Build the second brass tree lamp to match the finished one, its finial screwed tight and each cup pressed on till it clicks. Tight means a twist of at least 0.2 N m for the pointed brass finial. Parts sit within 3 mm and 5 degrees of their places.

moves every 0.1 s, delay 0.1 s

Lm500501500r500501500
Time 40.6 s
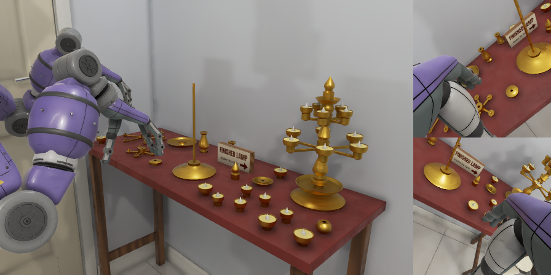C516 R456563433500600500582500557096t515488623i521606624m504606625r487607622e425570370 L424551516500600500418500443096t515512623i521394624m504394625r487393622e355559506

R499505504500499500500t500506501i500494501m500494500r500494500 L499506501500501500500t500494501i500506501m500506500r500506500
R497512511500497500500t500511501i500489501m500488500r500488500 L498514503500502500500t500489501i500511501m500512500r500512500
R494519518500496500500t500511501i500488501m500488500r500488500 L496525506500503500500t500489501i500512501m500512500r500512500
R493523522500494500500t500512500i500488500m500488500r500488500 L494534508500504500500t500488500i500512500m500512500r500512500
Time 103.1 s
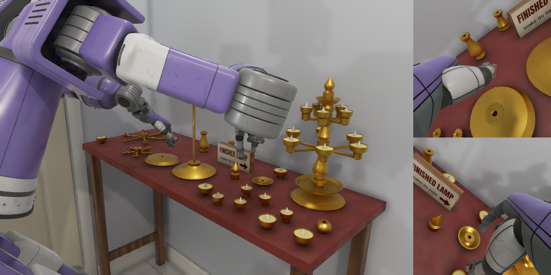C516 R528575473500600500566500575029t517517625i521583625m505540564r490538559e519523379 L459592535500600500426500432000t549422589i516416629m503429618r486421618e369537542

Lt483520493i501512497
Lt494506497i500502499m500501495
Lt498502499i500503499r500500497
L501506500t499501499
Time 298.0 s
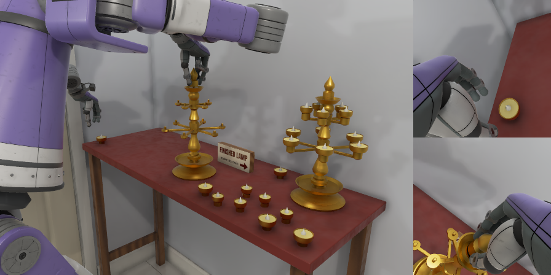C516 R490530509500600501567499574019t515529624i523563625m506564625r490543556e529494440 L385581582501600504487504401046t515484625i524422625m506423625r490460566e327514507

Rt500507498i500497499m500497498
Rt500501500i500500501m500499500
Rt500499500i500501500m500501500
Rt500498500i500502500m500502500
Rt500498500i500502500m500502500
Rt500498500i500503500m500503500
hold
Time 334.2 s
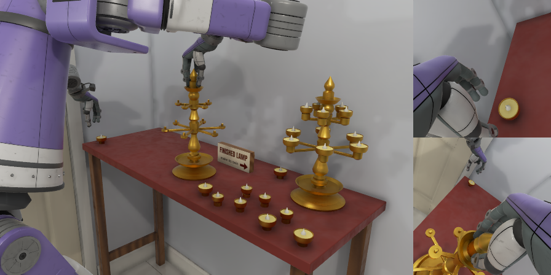C516 R490532509501600499439501579018t513530624i524564625m506563624r490540560e535492426 L385581582501600504487504401046t515484625i524422625m506423625r490460566e327514507

R499500500501547500500r500501497e500506498
R499500500500549500500
R499499500500551500500
R499500500500552499500t504510497r500501499
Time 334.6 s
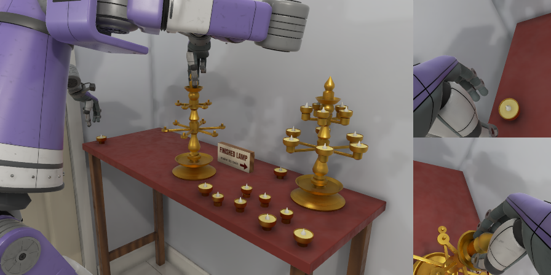C516 R490532509499600499506501600018t513530624i524564625m506563624r490542557e535493424 L385581582501600504487504401046t515484625i524422625m506423625r490460566e327514507

R499500500500553499500e485498542
R499499501501542499500
R499499501501520499500
R500499500500506499500
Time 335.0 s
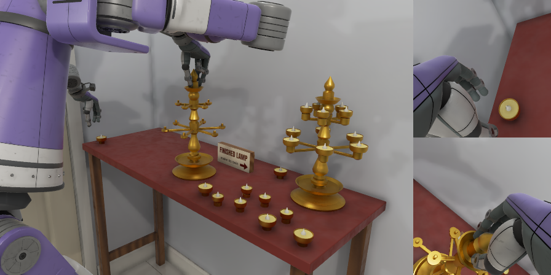C516 R490532509499600501565500576018t513530623i524563625m506563624r490542556e530493438 L385581583501600504487504401046t515484625i524422625m506423625r490460566e327514507

hold
R499499501t504509498i499494498m500497499r500501500
Rt502504499i499497499m500499499
Rt500501500i500500501m500501500r500499500
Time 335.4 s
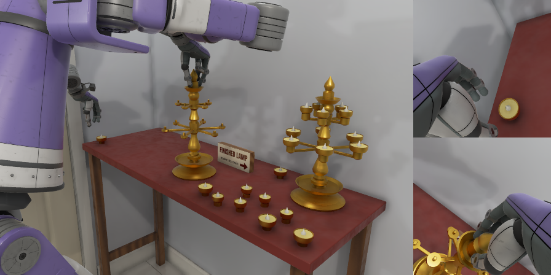C516 R490532509500600501567499574019t514529624i524564625m506563624r490543556e529493440 L385581582501600504487504401046t515484625i524422625m506423625r490460566e327514507

Rt500499500i500501500r500499500
Rt500499500i500502500m500502500
Rt500498500i500502499m500502500
Ri500502500m500502500
hold
Rt501499500i500502500m500502500r500500502
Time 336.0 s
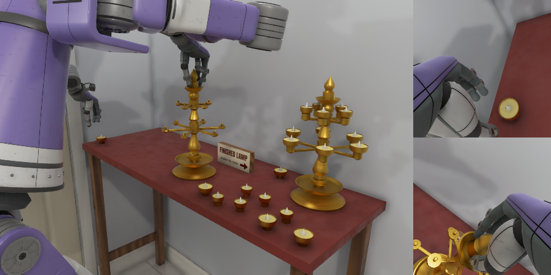C516 R489532509500600501567499575024t513527624i524567625m506566624r490542556e529493440 L385581583501600504487504401046t515484625i524422625m506423625r490460566e327514507

R500500500500488500500r500499505
R500501500499467500500m500502501r500499505
R501501499499452500500t501499501r500499506e516495460
R501500499500447501500r500499505
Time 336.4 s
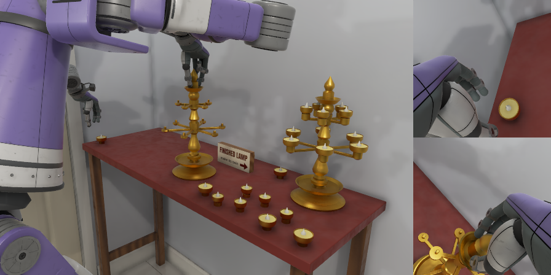C516 R489532509501600499531501595027t514526624i524568625m506568625r490541562e533492431 L385581582501600504487504401046t515484625i524422625m506423625r490460566e327514507

R501499500501457501500r500499504
R501499501502480501500
Rr500500501
hold
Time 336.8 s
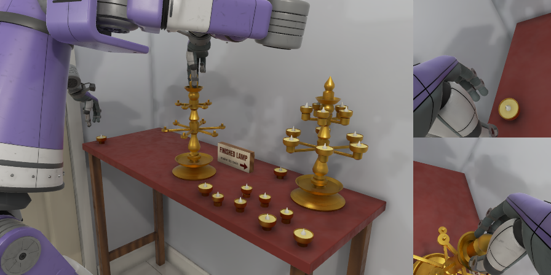C516 R490532509500600501493499600028t515525625i524568625m506569625r490540565e535492424 L385581583501600504487504401046t515484625i524422625m506423625r490460566e327514507

hold
Rt500506500i500496501m500495500
hold
Rt500506500i500495500m500495500
Rt500500499i500493500m500495500
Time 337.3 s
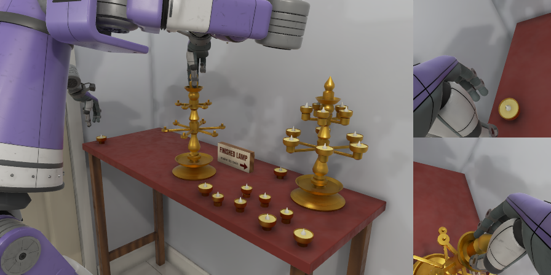C516 R490532509500600501493499600023t515528625i524566626m506565625r490540566e535492423 L385581582501600504487504401046t515484625i524422625m506423625r490460566e327514507

Ri500493499m500499500
Rt502516495i498493497m500494497r500500499
Rt503531489i497488495m499489494r500500497
Rt504533488i497488495m499488494
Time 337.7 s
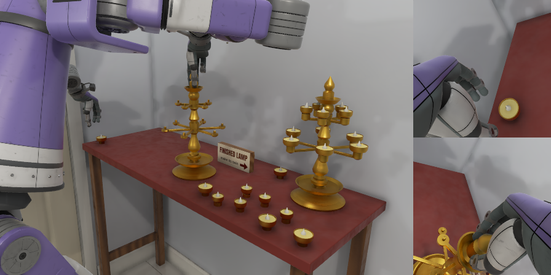C516 R490532509500600501493499600019t514528624i524562625m506562625r490540565e535492424 L385581583501600504487504401046t515484625i524422625m506423625r490460566e327514507

R500499500500499500500t504528490m500490496r500500497
Rr500500497
R500499501500505500500t504528490i498486495m500489495
R500500500500514500500t504529489r500500497
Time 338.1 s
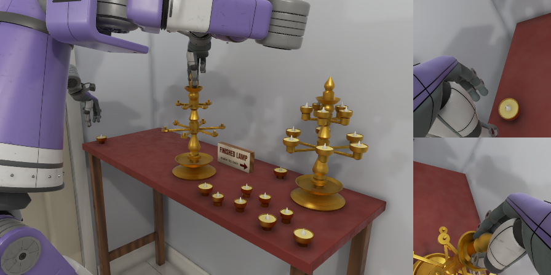C516 R490532509500600500493500600017t514530624i524563625m506562625r490540561e535492423 L385581582501600504487504401046t515484625i524422625m506423625r490460566e327514507

R500500500500519500500t505531488i498485495m499488495r500501497
R500500501500521500500t505532487i497484494m499486494e497498513
R500500501500521500500t506534485i497483493m499485493r500501498
R500500501500522500500t506536484i497481493r500501498
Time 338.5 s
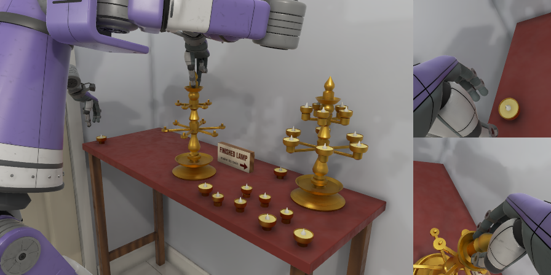C516 R490532509499600501525499597017t514530624i524563625m505562625r490541558e534492428 L385581582501600504487504401046t515484625i524422625m506423625r490460566e327514507

R500499501500522500500
R500499501500522499500r500501499
R500500501500522499500
R500500501499522500500
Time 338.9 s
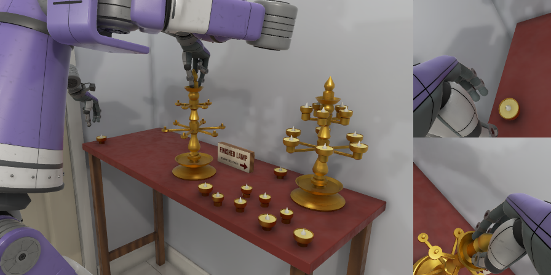C516 R490532509500600501551499586016t513530624i526562625m505561625r490542556e532493434 L385581582501600504487504401046t515484625i524422625m506423625r490460566e327514507

R500499501499517500500t508537483
hold
R500499500500502499500
hold
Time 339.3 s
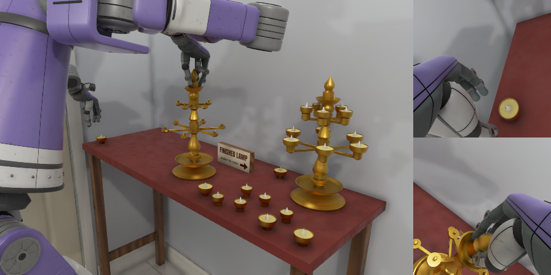C516 R490532509500600500567500575016t512531624i526562625m505561625r490543556e529494440 L385581582501600504487504401046t515484625i524422625m506423625r490460566e327514507

R500500501500500500500
Rt505519494i497491497m501492497
Rt500501500i500500501m500499500
Rt500499500i500501500m500501500
Rt500499500i500502500m499502500
R500500500t500499499i500502499m500502499
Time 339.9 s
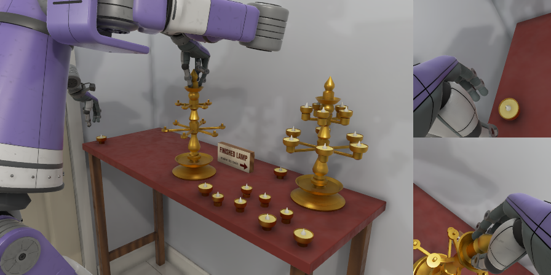C516 R490532509500600500567500575020t512528625i526563626m505563625r490543556e529493440 L385581582501600504487504401046t515484625i524422625m506423625r490460566e327514507

Rt500499500i500503500m500503500
Rt502495500i500505500m500506500r500499504
Rt502496500i499504500m501504501r500499505
Rt502498500i498503500r500499505
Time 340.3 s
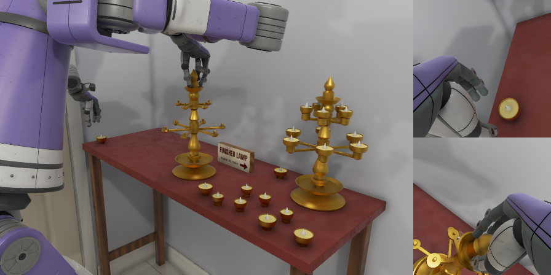C516 R490532509500600500567500575029t513524625i526568626m505568625r490542559e529493440 L385581582501600504487504401046t515484625i524422625m506423625r490460566e327514507

Rr500499505
R500500500500488500500t501501500m501500500r500499505e505495489
R500501500500467500500t501501500
R501500499500452500500
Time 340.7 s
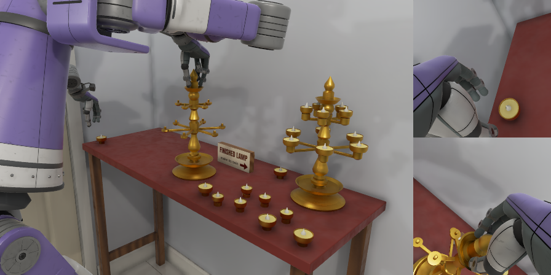C516 R489531510500600500556500583030t514524624i524569626m506568626r490540565e530493439 L385581583501600504487504401046t515484625i524422625m506423625r490460566e327514507

R501501499500447501500
R501499501501457501500
R501499501501479501500
hold
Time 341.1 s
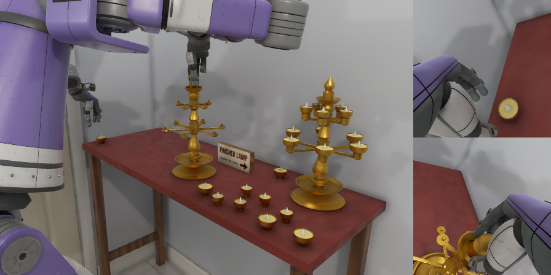C516 R490532509500600500493500600029t515525624i524569626m507568626r490540566e535492424 L385581582501600504487504401046t515484625i524422625m506423625r490460566e327514507

R500500500
hold
Rt500505500i500494500m500494500
hold
Rt500505500i500494500m500494500
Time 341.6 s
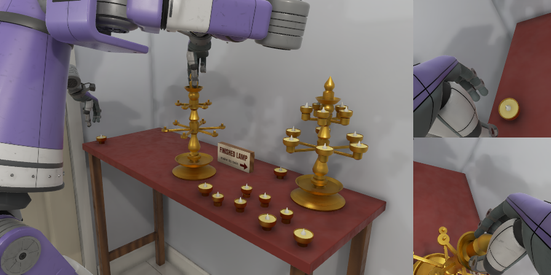C516 R490532509499600500493500600025t515526624i524566626m507566626r490540566e535492424 L385581582501600504487504401046t515484625i524422625m506423625r490460566e327514507

Rt500499500i500494500m500494500
Rt501507498i499496498m500496498
Rt502521493i498490496m499491495r500500498
Rt504534486i497485494m499486492r500500497
Rt505537484i497483493m499484492
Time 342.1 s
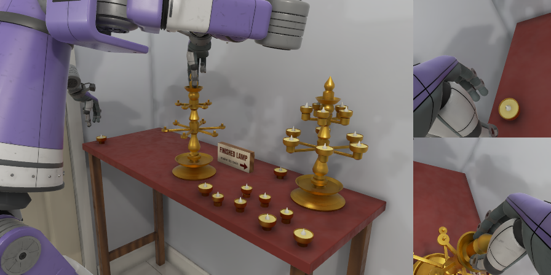C516 R490532509499600500493500600018t514528624i524562625m506562625r490541565e535492424 L385581583501600504487504401046t515484625i524422625m506423625r490460566e327514507

Rt505535485r500500497
Ri498482493r500500497
R499500500500505500500e500496502
R499500500500513500500r500500497
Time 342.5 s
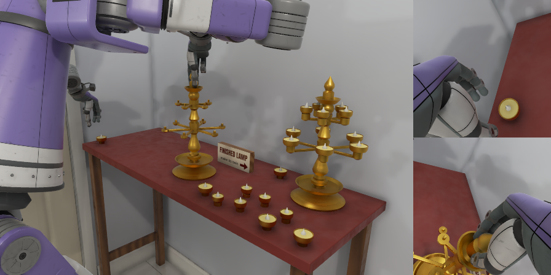C516 R490532509499600500496500600017t514530624i525562625m507561625r490541560e535491424 L385581582501600504487504401046t515484625i524422625m506423625r490460566e327514507

R499500500500519500500
R499500500500521500500
R499499500500522500500t508534485r500501498
R499499500500522499500
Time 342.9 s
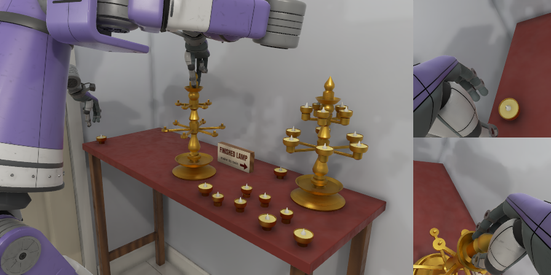C516 R490532509499600500521500598016t512530624i525561625m507562625r490541558e534492427 L385581582501600504487504401046t515484625i524422625m506423625r490460566e327514507

R499500500500521499500
R499500500500522500500r500501499
R499499500500522500500e493499519
R499499501500521500500
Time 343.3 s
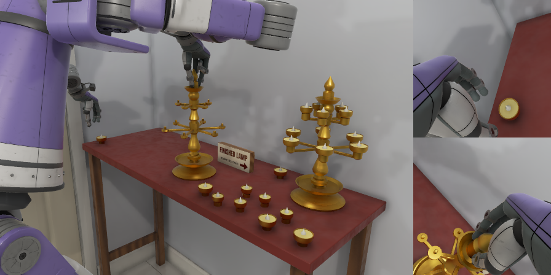C516 R490532509500600501551499586016t513530624i525561625m507562625r490542557e532493434 L385581582501600504487504401046t515484625i524422625m506423625r490460566e327514507

R499500501500516500500t509534485m498483492r500501499
R499499500500508500500
Rt511535485
hold
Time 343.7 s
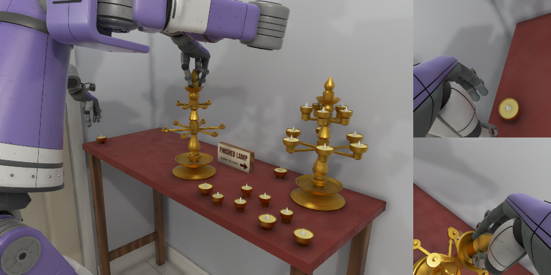C516 R490532509500600501566499575016t512530624i525561625m506561625r490543556e529493440 L385581582501600504487504401046t515484625i524422625m506423625r490460566e327514507

hold
Rt505519494i497491497m500492496
R499500501t499500500i500499500m501500500
Rt499499500i500501500m500501500
Rt500499500i501501500m500501500
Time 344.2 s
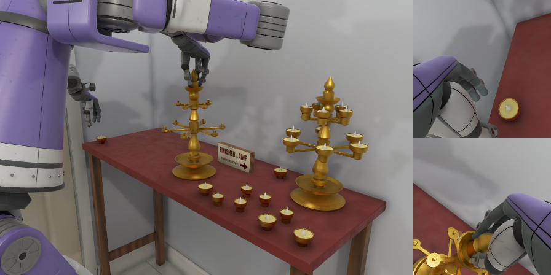C516 R490532509500600501566499575018t513529624i525562625m506562625r490543555e529493440 L385581582501600504487504401046t515484625i524422625m506423625r490460566e327514507

Rt500499500i500502500m499502500
R500500500t501498500i500503500m500502500
Rt502496500i499505500m500505500r500498504
Rt503497500r500499505
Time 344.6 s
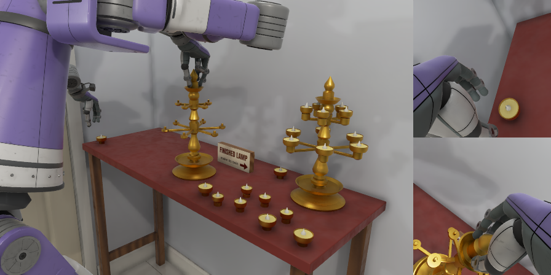C516 R490532509500600501566499575024t512526624i526565625m505565625r490543555e529493440 L385581582501600504487504401046t515484625i524422625m506423625r490460566e327514507

Rt502499500i499503500m501503500r500499506
Ri499501500r500499506
R500500500499488500500r500499505
R500500500499467500500r500499504
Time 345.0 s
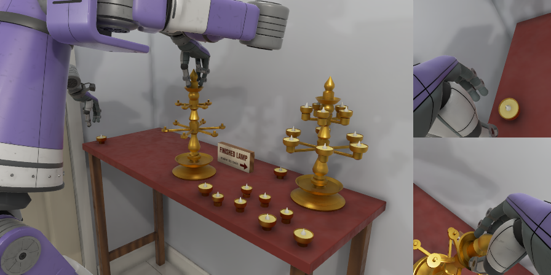C516 R489532509500600501565500576029t514524624i524568625m506568625r490541563e529493440 L385581583501600504487504401046t515484625i524422625m506423625r490460566e327514507

R501500500500452500500e516495460
R501500499501448501500
R501499500501458501500
R500499501501480501500
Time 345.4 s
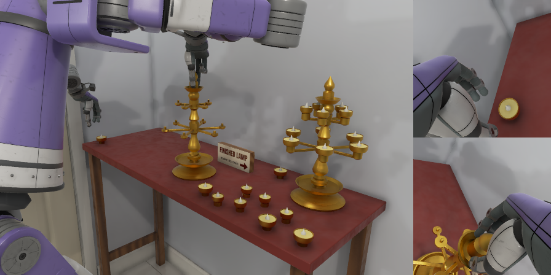C516 R490532509500600500503500600029t515524624i524568625m506568625r490540566e534491426 L385581582501600504487504401046t515484625i524422625m506423625r490460566e327514507

R500499501
hold
R500500500501500500500
hold
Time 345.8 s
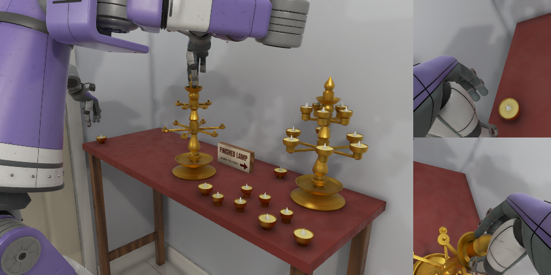C516 R490531509500600500493500600029t515524624i524568625m506568625r490540566e535491424 L385581583501600504487504401046t515484625i524422625m506423625r490460566e327514507

hold
Rt500504500i500495500m500495500
R500500500499500500500
Rt500504500i500495500m500495500
R500500500t500499500i500495500m500495500
